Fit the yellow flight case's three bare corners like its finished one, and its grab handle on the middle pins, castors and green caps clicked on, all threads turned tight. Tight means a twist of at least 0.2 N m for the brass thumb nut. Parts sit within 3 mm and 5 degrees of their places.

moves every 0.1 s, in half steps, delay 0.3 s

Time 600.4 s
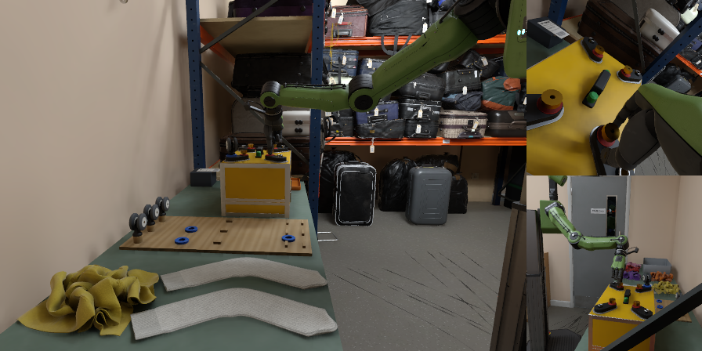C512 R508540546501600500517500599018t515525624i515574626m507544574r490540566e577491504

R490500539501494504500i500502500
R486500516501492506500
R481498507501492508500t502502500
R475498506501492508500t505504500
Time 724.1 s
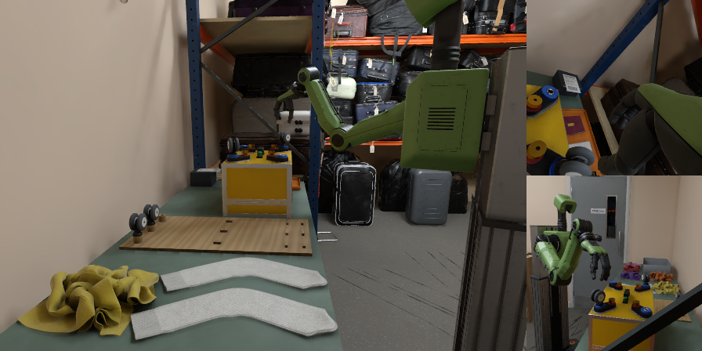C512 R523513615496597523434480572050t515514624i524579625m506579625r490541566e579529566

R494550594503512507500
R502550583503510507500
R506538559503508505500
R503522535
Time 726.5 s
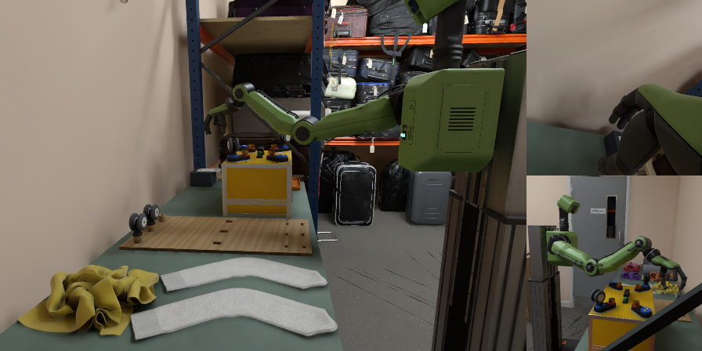C512 R446528583481596519416474548050t515514624i524579625m506579625r490541566e540522544

B500500569
R500498500 B500500563
B500500555
B500500547
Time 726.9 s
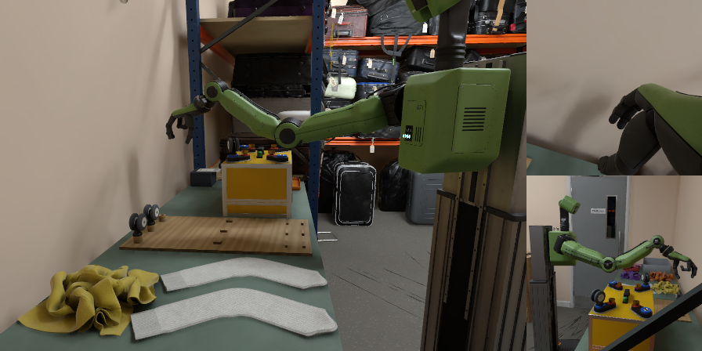C512 R423528538477596514407474528050t515514624i524579625m506579625r490541566e522522522

B500500538
R500498502 B500500528
B500500518
R501500504
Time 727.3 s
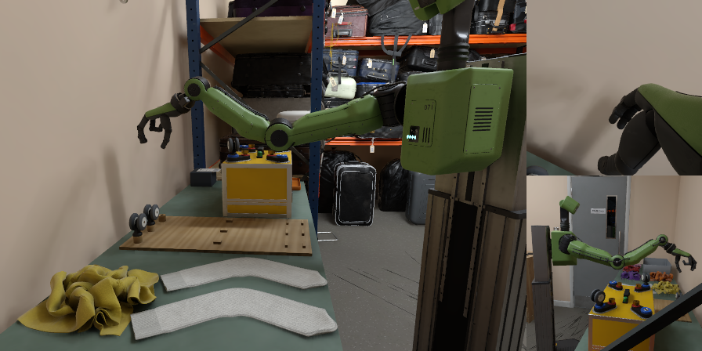C512 R412528505475596510404474512050t515514624i524579625m506579625r490541566e513522503

hold
hold
hold
hold
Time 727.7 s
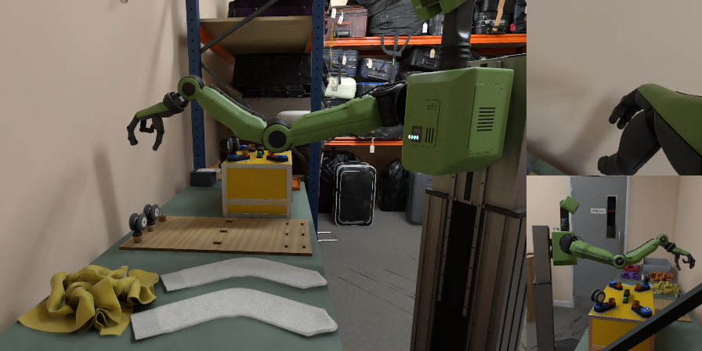C512 R411528495475596510404474508050t515514624i524579625m506579625r490541566e510522497

R500512500
R500526502
R500552502502502500500
R502576502
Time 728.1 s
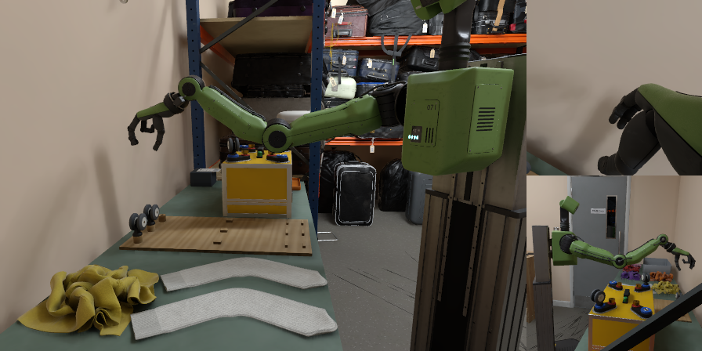C512 R411528496475596510404474508050t515514624i524579625m506579625r490541566e510522497

R502592500
R500594502
R500596502
R502592502500500500500
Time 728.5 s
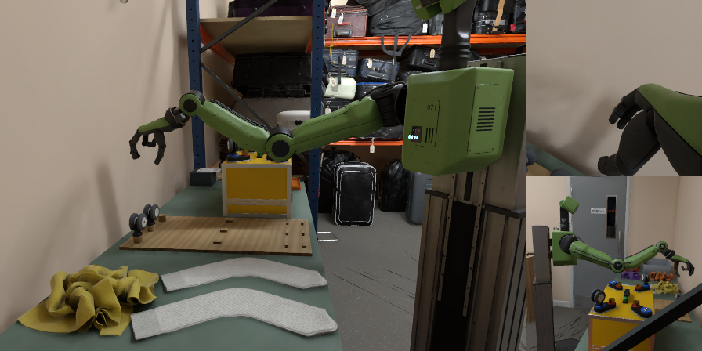C512 R411541496475596511404474509050t515514624i524579625m506579625r490541566e513529498

R502578500
R502562500
R502540500
R500520500
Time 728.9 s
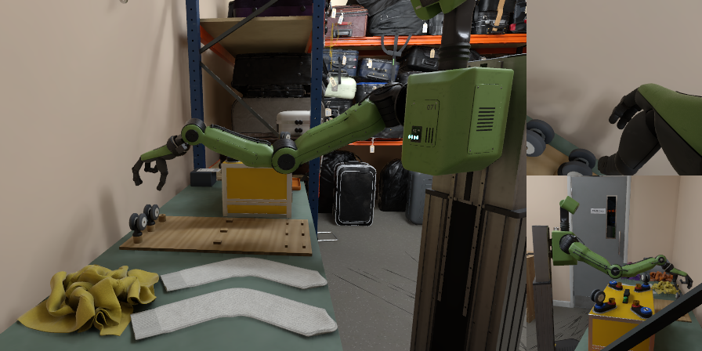C512 R411561497475596511404474509050t515514624i524579625m506579625r490541566e517539499

R500506500
R500500500500500500500
hold
hold
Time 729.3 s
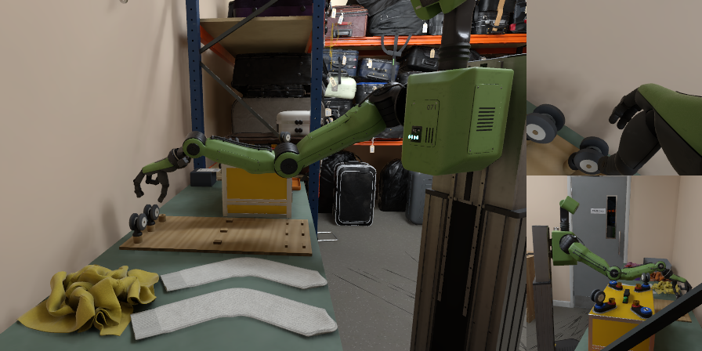C512 R411569497475596511404474509050t515514624i524579625m506579625r490541566e519542499

hold
R500506500
R500516500
R500532498498500500500
R500542498
R500538500498500500500
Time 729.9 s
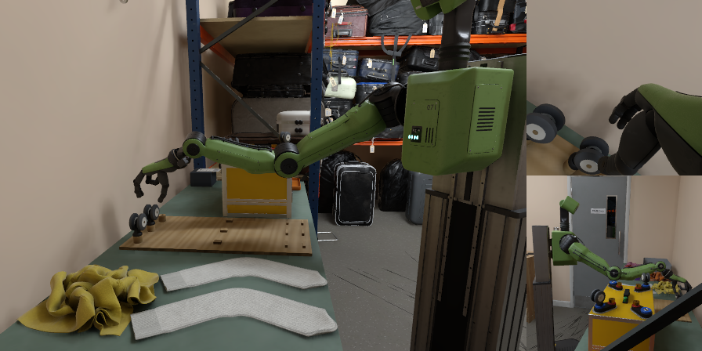C512 R411570497475596511404474509050t515514624i524579625m506579625r490541566e519542499

R500530500
R500520500
R500512500
hold
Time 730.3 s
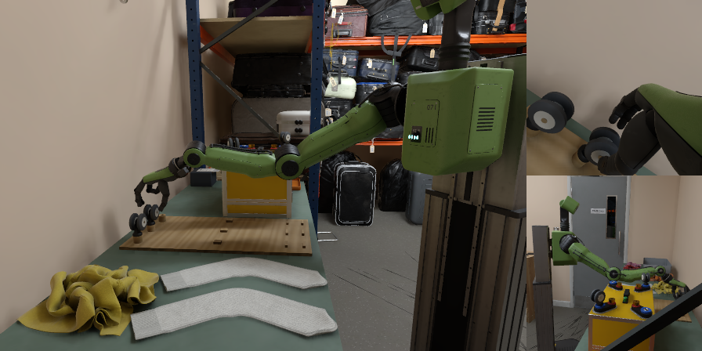C512 R411578497475596509404474510050t515514624i524579625m506579625r490541566e519543499

hold
hold
hold
hold
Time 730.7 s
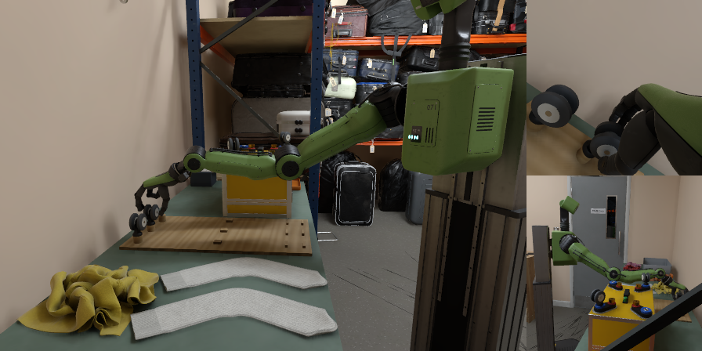C512 R411580497475596509404474510050t515514624i524579625m506579625r490541566e519544499

Rt500505500i500495500m500495500
hold
Rt500505500i500495500m500495500
Rt500504500i500496500m500495500
Rt500504500i500496500m500495500
Rt500504500i500496500m500495500
Rt500504500i500496500m500495500
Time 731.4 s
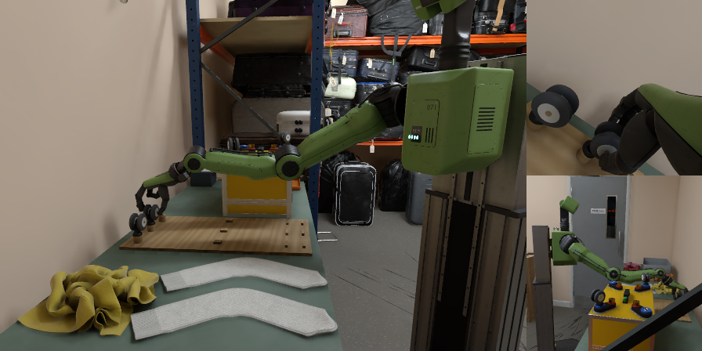C512 R411580497475596509404474510041t515519624i524574625m506574625r490541566e519544499

Rt500499500i500496500m500500499
Rt500506499i500498500m500497499
Rt501518496i499494498m500492497r500500498
Rt503528492i499490497m499487496r500500497
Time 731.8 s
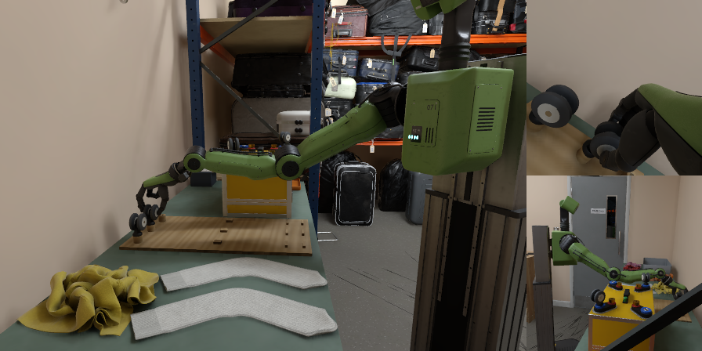C512 R411580497475596509404474510034t515521625i524570625m506570626r490541566e519544499

Rt503529491i498488496m499487495
R500496498t503529491i499487497m499486495r500500497
R500492498r500500497
R500476500i499487497m500486495
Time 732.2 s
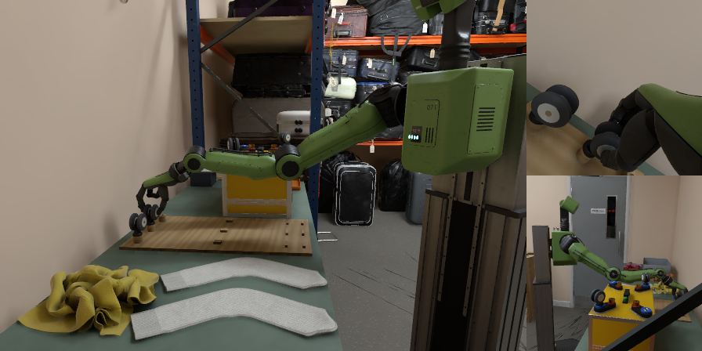C512 R411580497475596509404475510031t515523624i524569625m506569625r490541564e519544499

R500456500r500500497
R500448500502500500500
R500454500502500500500r500501497
R500470500
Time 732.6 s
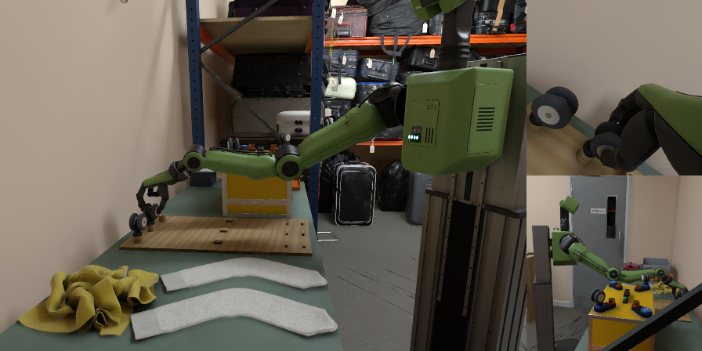C512 R411578497476597509404475510030t515523624i524568625m506568625r490541561e519543499

hold
Rr500501499
hold
hold
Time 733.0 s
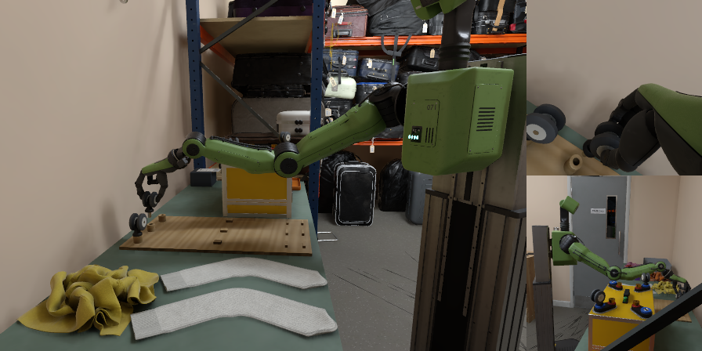C512 R411569497475596510404474510030t515523624i524568625m507568625r490541557e518541499

hold
R500486500
R500468500
R500438498
R500416498500500500500
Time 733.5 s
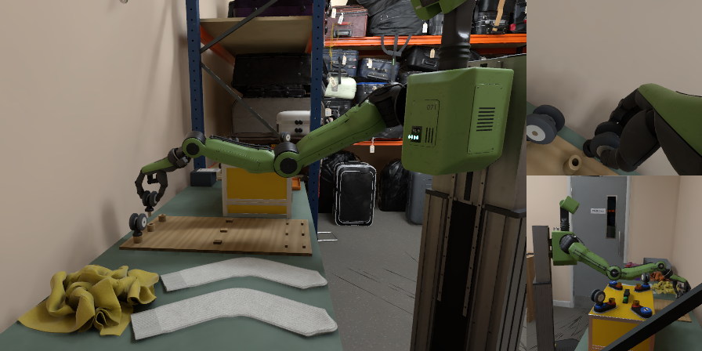C512 R411569497476596510404475510030t515523624i524568625m507568625r490542556e518541499

R500400500
R502396502500500500500
R503402507
R504414517498502500500
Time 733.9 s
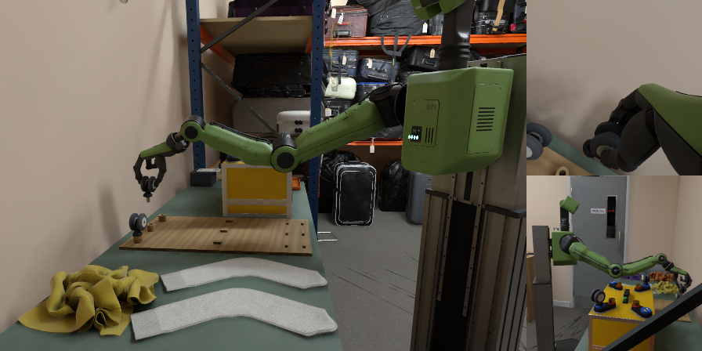C512 R411554497475596511404474510030t515523624i524568625m507568625r490542556e516537499

R508442542496510497500
R515470567497518495500
R520492588497522493500
R524502598497526493500
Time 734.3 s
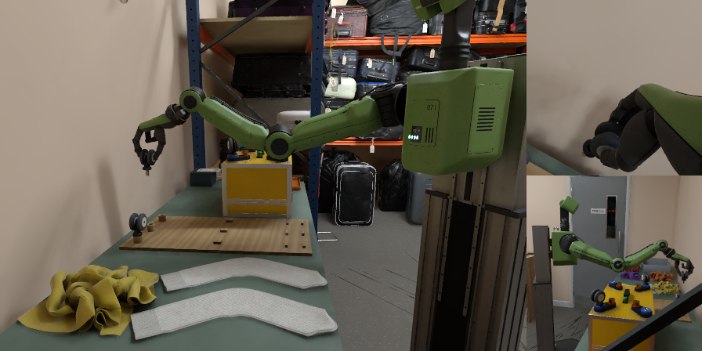C512 R411534500476596511404475512030t515523624i524568625m507568625r490542556e512528499

R530504599497528493500
R532500600499528496500
R534498598499528496500
R539498597499528496500
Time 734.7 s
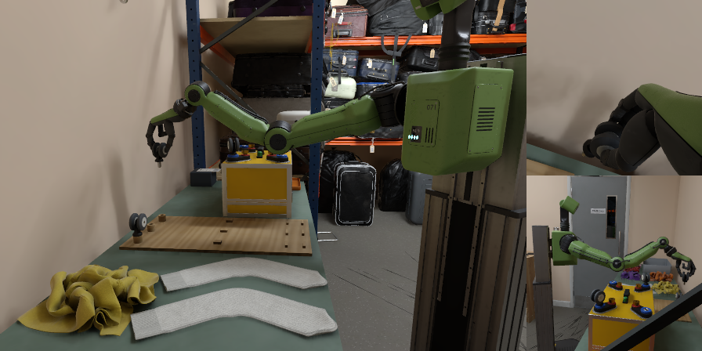C512 R416533519482598512407480530030t515523624i524568625m507568625r490542556e513525507

R543494595499530496500
R545490593498530498500t504529490r499501499
R547488594498530498500
R549486592498530498500
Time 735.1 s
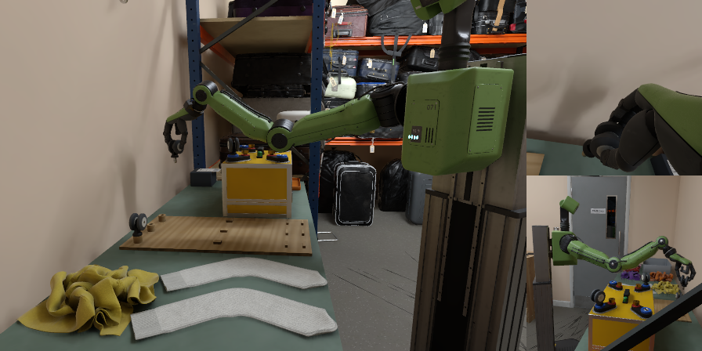C512 R424533540488598513415483549030t515523624i524568625m507568625r490542556e516524518

R552484588500530498500
R556480587500530500500
R558476585500532500500
R561474582502532500500
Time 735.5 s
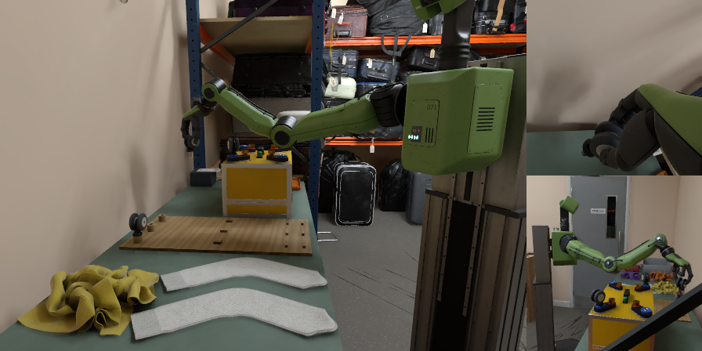C512 R434530561493599514428485568030t516523624i524568625m507569625r489543555e519522529

R562472578502530502500
R564470576502532502500
R566468574502532502500
R569464571504532503500
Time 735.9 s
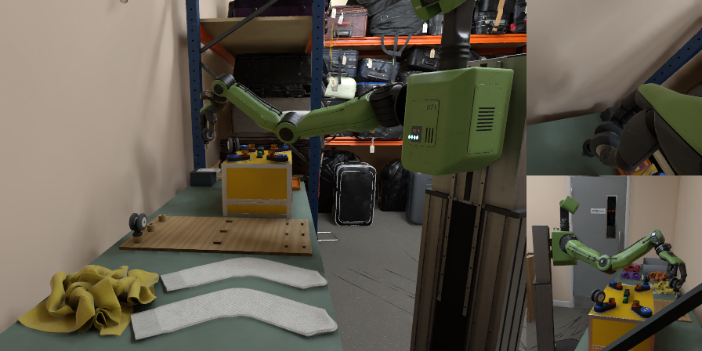C512 R447525579495599516446484582030t516523624i524568625m507569625r489543555e525519539

R571462567503532505500
R571460565505532505500
R572456559505532505500
R571458555505532505500
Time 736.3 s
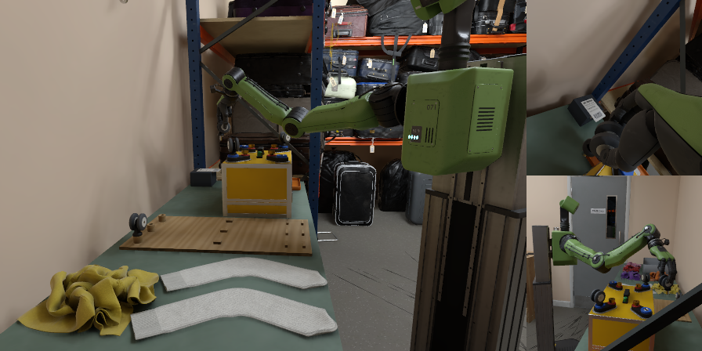C512 R461518595497598518468482593030t516523624i524568625m507569625r489543555e531515548

R560480543504528503500
R546506531503526496500
R526534518499520492500
R509550507497514492500
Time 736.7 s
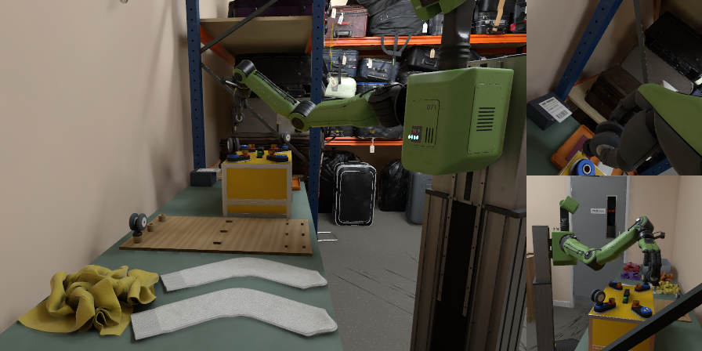C512 R476509608497597522492478597030t516523624i524568625m507569625r489543555e539510556

R500544500499508492500
R500524498
R502508498t502528491i498486496m499487496
hold
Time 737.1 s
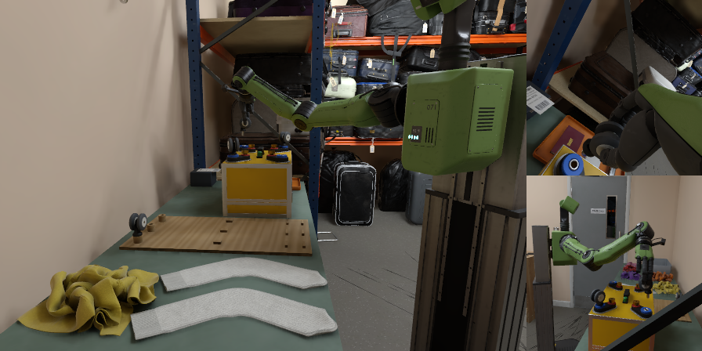C512 R481517612505598521504479598030t516523624i524568625m507568625r489543555e541510558

hold
hold
hold
R502504500498502500500
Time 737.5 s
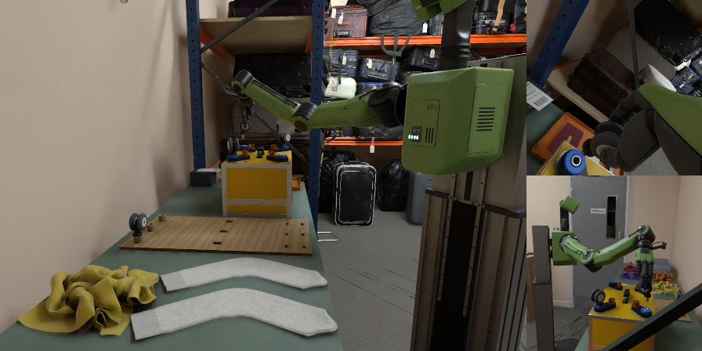C512 R481519612507597522504478597030t516523624i524568625m506569625r489543555e541511558

R502510500498504500500
R500520500500506500500
R500528500500506498500
R502528500500506498500
R502522500500506500500
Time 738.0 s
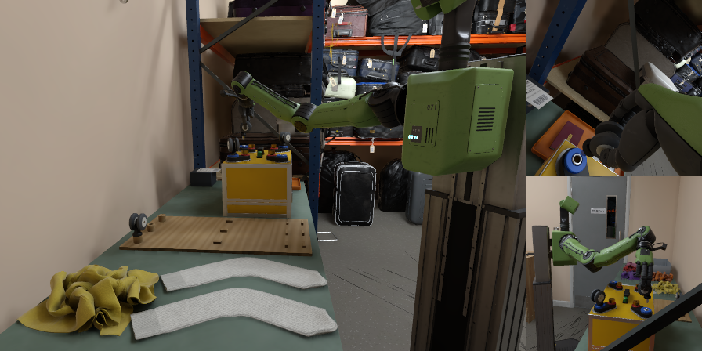C512 R482521612507598521506479598030t516523624i524568625m506569625r489543555e541511558

R502514500500504500500
R500508498500502500500
R500502498
hold
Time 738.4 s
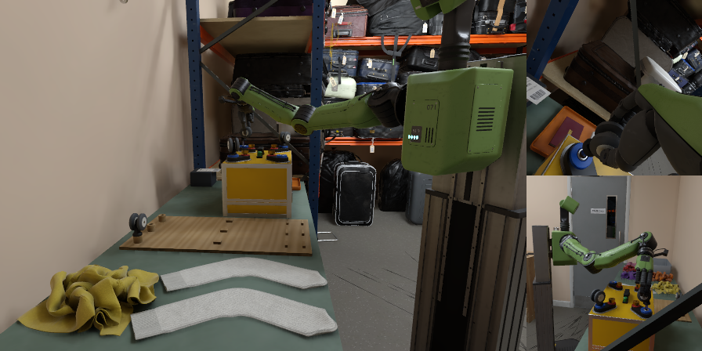C512 R482526612509597520510479597030t516523624i524568625m506569625r489543555e541513557

hold
hold
Rt501528491
hold
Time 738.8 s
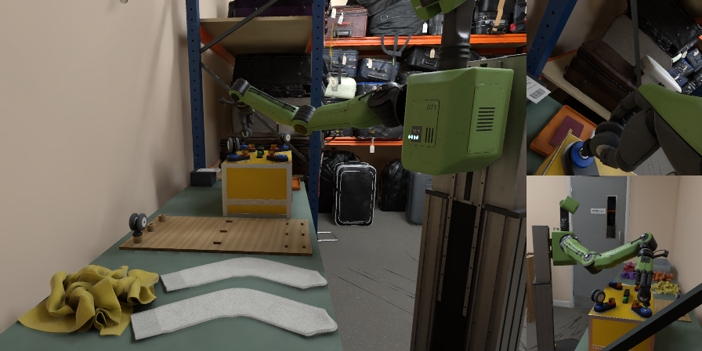C512 R482527612509597520511479597030t516523624i524568625m506569625r489543555e540514557

hold
hold
hold
R500498498
hold
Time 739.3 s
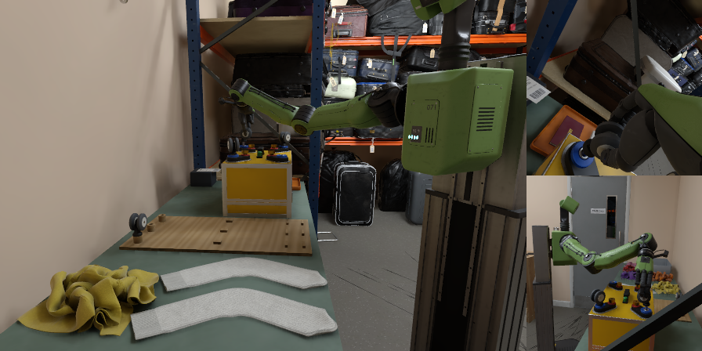C512 R482527612509597520511479597030t515524624i524568625m506569625r489543555e540513557

hold
R500506498500502500500
R500514498500504500500
R500518498500504500500
R500516498500504500500
R500510498
hold
